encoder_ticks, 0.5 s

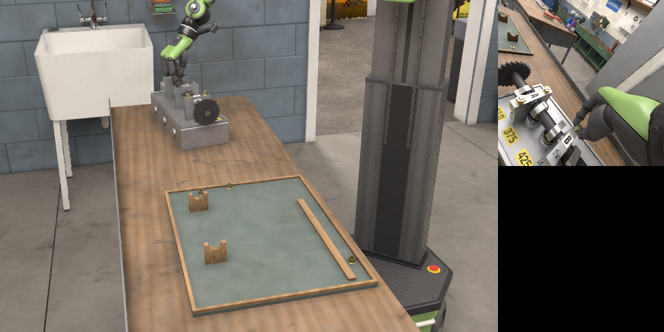R joints -56 103 83 -4 118, 420 -582 1019, 1 0 -100, 95 -31 1, 0, tips 5 40 124, 24 54 125, 7 44 70, -11 42 62. Torso joints 877. Base. Camera 1857 468 1562, -79 -44 -43, -48 88 -1
1406,3218,2991,2003,3390,0,5,40,124,24,54,125,7,44,70,-11,42,62,877,0,0,2048

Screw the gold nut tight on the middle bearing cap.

1406,3218,2991,2003,3390,0,16,44,123,19,51,124,7,44,70,-11,42,62,877,0,0,2048
